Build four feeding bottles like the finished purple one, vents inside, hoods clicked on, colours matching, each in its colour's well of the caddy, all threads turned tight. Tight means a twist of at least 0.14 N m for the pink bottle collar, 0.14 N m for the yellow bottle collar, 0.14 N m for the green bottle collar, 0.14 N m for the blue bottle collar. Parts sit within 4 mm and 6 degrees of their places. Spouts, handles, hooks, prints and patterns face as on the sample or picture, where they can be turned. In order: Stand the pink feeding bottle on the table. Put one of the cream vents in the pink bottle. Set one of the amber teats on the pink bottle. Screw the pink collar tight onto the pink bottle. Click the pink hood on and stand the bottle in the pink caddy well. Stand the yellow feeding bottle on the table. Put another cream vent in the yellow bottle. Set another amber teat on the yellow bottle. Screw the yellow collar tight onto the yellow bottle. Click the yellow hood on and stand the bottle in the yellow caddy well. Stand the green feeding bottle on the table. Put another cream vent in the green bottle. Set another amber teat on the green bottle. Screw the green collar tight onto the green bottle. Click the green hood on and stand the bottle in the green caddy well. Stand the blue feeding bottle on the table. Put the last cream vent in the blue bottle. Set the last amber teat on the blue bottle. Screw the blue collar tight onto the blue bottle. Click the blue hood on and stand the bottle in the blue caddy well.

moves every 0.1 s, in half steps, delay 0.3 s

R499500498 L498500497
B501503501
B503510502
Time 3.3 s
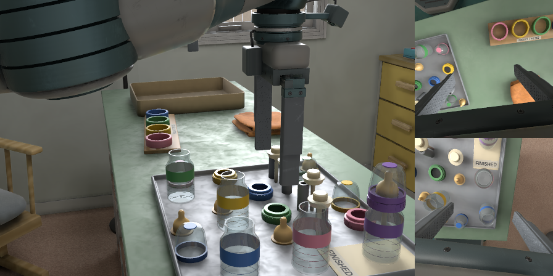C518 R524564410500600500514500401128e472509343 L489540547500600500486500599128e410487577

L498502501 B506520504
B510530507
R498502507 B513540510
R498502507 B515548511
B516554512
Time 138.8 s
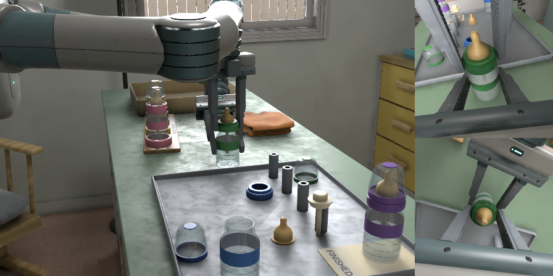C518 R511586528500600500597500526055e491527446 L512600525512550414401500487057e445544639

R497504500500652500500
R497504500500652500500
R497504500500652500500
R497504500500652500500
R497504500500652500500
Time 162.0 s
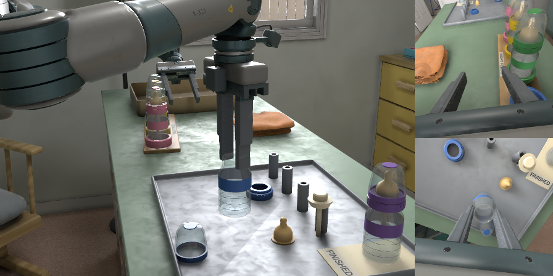C518 R511575446500600500549500413042e452521386 L483593622522549416403500474076e386538687

R496474644500484500500 L539508353500504500500e583504455
R497474642502486499500 L532508350500506500500e583504450
R497474642503486500500 L531506349499506498500e586502445
R496474644503486500500 L530508350500506497500e585504441
R496476644500484500500 L530508350500506497500e588502434
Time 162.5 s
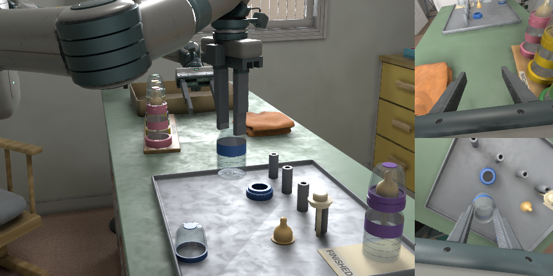C518 R511571472500600499558499418042e469519402 L497594600519550415403500478076e406541678

R496476644500484500500 L530508350500504500500
R497486642502484499500 L530508350500506500500
R497502642502484499500e547488625 L528510351
R498532627502484499500e538504614 L528510351500506500500
R497570602502484499500e529524591 L525514351
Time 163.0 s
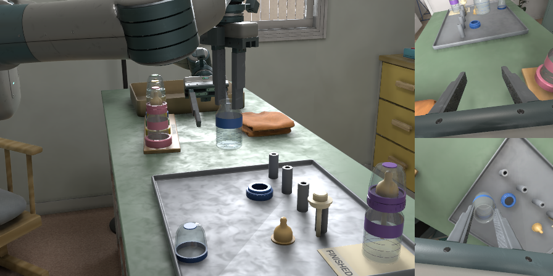C518 R511565503500600499567500425042e484516425 L504596567515550415402500482076e423542666

R498600567502486499500 L521516359
R497614535502486499500 L516518372
R497606512502488499500 L512514403500500497500
R496582505 L507508442
R497552502500494500500
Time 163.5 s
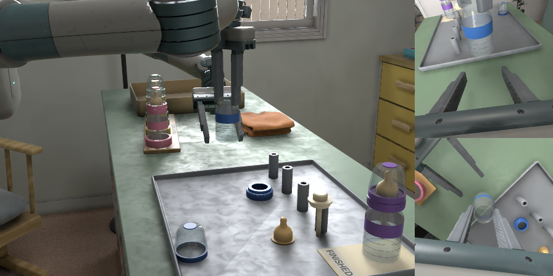C518 R511572527500600499574500433042e491518445 L510598537512550414401499486076e439544648

R498528501 L498502494500500500500
hold
R497504500
hold
hold
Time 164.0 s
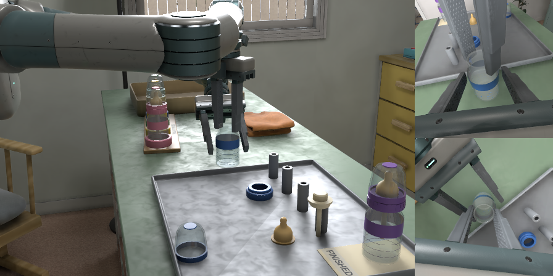C518 R511588528500600500578500438042e491527446 L512600525512550414401500486076e444545640

R497502500500500500520 L498500501500500500474
hold
hold
hold
R499496498
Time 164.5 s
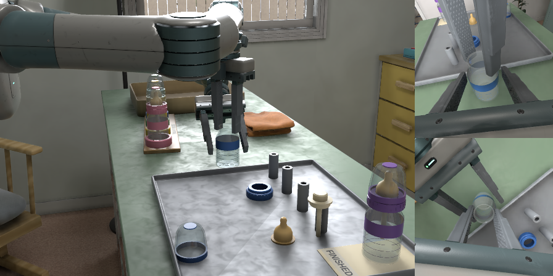C518 R511588528500600500578500438043e491527446 L512600525512550414401500486061e444545640

R501472494500496500500
R505448484500492500480
R518444451500488500500
R532458416500484500500e482472436
R544478389500482500500e473484415
R549494375500480500500e469488413 L499502498
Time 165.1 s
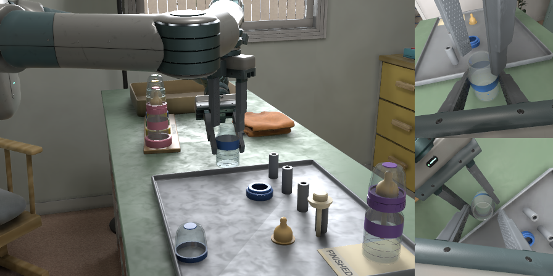C518 R511585528500600500579500439050e491525445 L512600525512550414401500486056e444545640

R551504371500480500500
R551508371499480498500
R551508371499480498500
R549510373499480498500
R551510371499480498500
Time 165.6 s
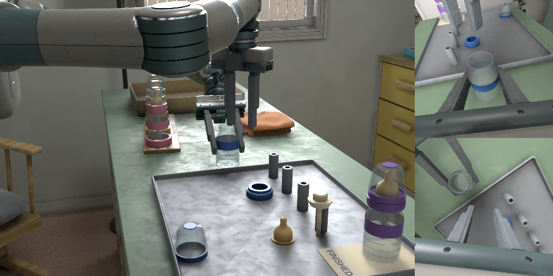C518 R520580507500600500586500449042e486522429 L512600525512550414401500486056e444545640

R551510371500480500500
R551508371500480500500e469498446
R549508373497480500500e471496454
R549508373497480500500e473494460
R549508373499478498500e473498465
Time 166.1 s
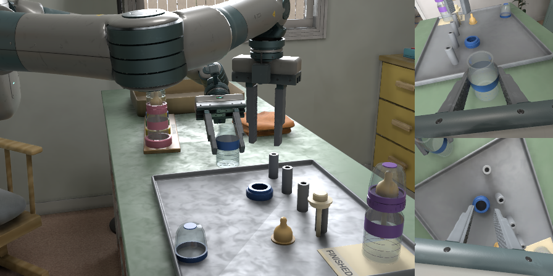C518 R530581481500600500592500462042e478524414 L512600525512550414401500486056e444545640

R551508371499480498500e478498471
R549510373499480498500e483498478
R543514385499482498500
R536518405499484498500
R523514438
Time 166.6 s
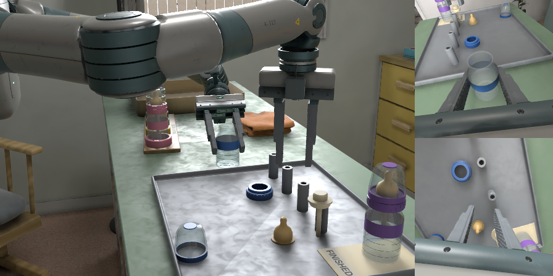C518 R540583456500600501597500475042e472524405 L512600525512550414401500486056e444545640

hold
hold
hold
hold
hold
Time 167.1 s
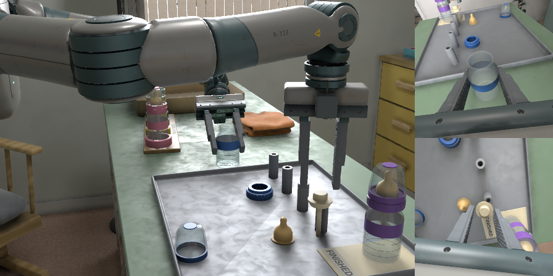C518 R547586438500600500599500485042e469524402 L512600525512550414401500486056e444545640

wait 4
R498514501
R498528501
R497532500
R497524500
hold
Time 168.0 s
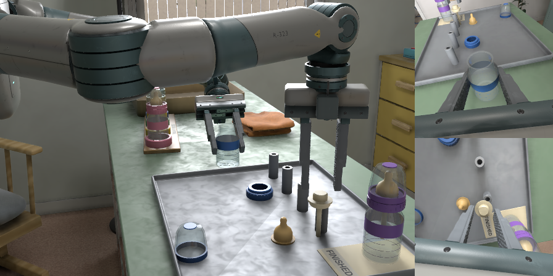C518 R548587438500600500599500485042e469525402 L512600525512550414401500486056e444545640

hold
hold
R498500501500500500479
hold
hold
